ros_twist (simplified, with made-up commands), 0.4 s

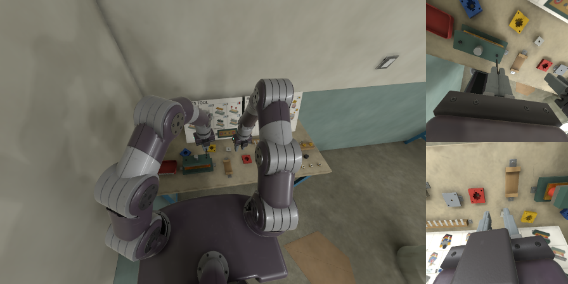R 437 -227 173, 0 0 -100, -13 99 1, 30. L 426 -27 240, 0 -2 -100, 17 -98 2, 4. Camera 14 -11 890, 56 -8 -82, -14 -99 0

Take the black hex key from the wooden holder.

right_twist: {linear: {x: 0.000, y: 0.000, z: 0.000}, angular: {x: 0.00, y: 0.00, z: 0.00}}
right_gripper: {position: 0.030}
left_twist: {linear: {x: 0.002, y: -0.003, z: -0.012}, angular: {x: 0.04, y: 0.00, z: -0.26}}
left_gripper: {position: 0.000}
